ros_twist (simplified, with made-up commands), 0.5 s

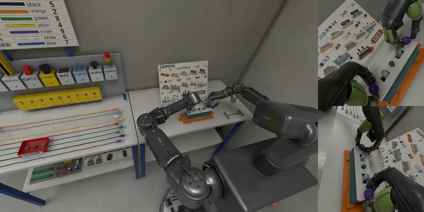R 520 -217 95, 0 -2 -100, 57 82 -2, 26, tips 15 26 124, 24 67 125, 6 68 126, -10 40 59, -21 39 54. L 523 -44 97, -1 -1 -100, -91 41 1, 26, tips 16 -26 124, 24 -67 125, 6 -67 125, -9 -39 60, -21 -39 54. Base. Camera -38 390 815, 65 -24 -72, -28 -96 7

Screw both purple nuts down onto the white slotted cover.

right_twist: {linear: {x: 0.000, y: 0.001, z: 0.001}, angular: {x: 0.00, y: 0.03, z: 1.40}}
right_gripper: {position: 0.006}
right_thumb: {thumb_x: 0.000, thumb_y: 0.009, thumb_z: 0.000}
right_index: {index_x: -0.001, index_y: -0.008, index_z: 0.001}
right_middle: {middle_x: 0.000, middle_y: -0.011, middle_z: -0.001}
right_ring: {ring_x: 0.000, ring_y: 0.000, ring_z: 0.013}
right_little: {little_x: -0.001, little_y: 0.003, little_z: 0.007}
left_twist: {linear: {x: 0.001, y: -0.001, z: 0.000}, angular: {x: 0.01, y: 0.02, z: 1.40}}
left_gripper: {position: 0.020}
left_thumb: {thumb_x: -0.003, thumb_y: 0.002, thumb_z: 0.000}
left_index: {index_x: 0.001, index_y: 0.015, index_z: 0.000}
left_middle: {middle_x: 0.000, middle_y: 0.010, middle_z: 0.000}
left_ring: {ring_x: -0.002, ring_y: -0.002, ring_z: 0.010}
left_little: {little_x: 0.000, little_y: 0.000, little_z: 0.010}
cmd_vel: {linear: {x: 0.000, y: 0.000}, angular: {z: 0.000}}
